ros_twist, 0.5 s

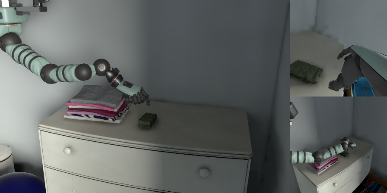R 769 -141 989, 17 25 -95, 99 -7 15, 51, tips 15 1 124, 25 92 125, 5 43 74, -11 40 66, -27 37 59. Base. Camera 1130 -1313 1447, -26 91 -32, 96 27 1

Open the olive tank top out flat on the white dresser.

twist: {linear: {x: 0.030, y: 0.087, z: -0.135}, angular: {x: -0.01, y: 0.25, z: -0.04}}
gripper: {position: 0.050}
thumb: {thumb_x: 0.000, thumb_y: 0.002, thumb_z: 0.000}
index: {index_x: -0.001, index_y: -0.002, index_z: 0.000}
middle: {middle_x: 0.000, middle_y: 0.000, middle_z: 0.000}
ring: {ring_x: 0.000, ring_y: 0.000, ring_z: 0.000}
little: {little_x: 0.000, little_y: 0.000, little_z: 0.000}
cmd_vel: {linear: {x: 0.000, y: 0.000}, angular: {z: 0.000}}
